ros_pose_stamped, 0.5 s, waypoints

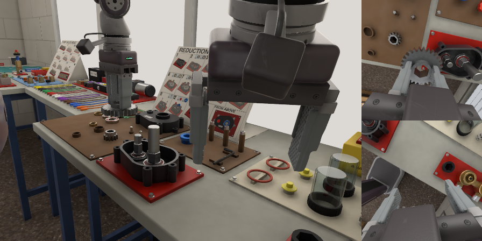R 309 -431 1057, 23 19 -95, 65 -76 0, 94. L 398 -12 1020, 0 1 -100, 3 -100 -1, 42. Base. Camera 82 -561 1168, 66 69 -30, 73 -69 3
right_pose: {position: {x: 0.3086, y: -0.4309, z: 1.0569}, orientation: {x: -0.927, y: -0.344, z: -0.142, w: 0.051}}
right_gripper: {position: 0.0940}
left_pose: {position: {x: 0.3982, y: -0.0115, z: 1.0199}, orientation: {x: -1.000, y: -0.016, z: -0.001, w: 0.004}}
left_gripper: {position: 0.0417}
base: {forward: 0.0000, left: 0.0000, turn_left: 0.000}

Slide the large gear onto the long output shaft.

right_pose: {position: {x: 0.3086, y: -0.4309, z: 1.0569}, orientation: {x: -0.927, y: -0.344, z: -0.143, w: 0.052}}
left_pose: {position: {x: 0.3957, y: -0.1498, z: 1.0401}, orientation: {x: -1.000, y: -0.024, z: -0.001, w: 0.001}}
left_gripper: {position: 0.0314}
base: {forward: 0.0000, left: 0.0002, turn_left: 0.000}
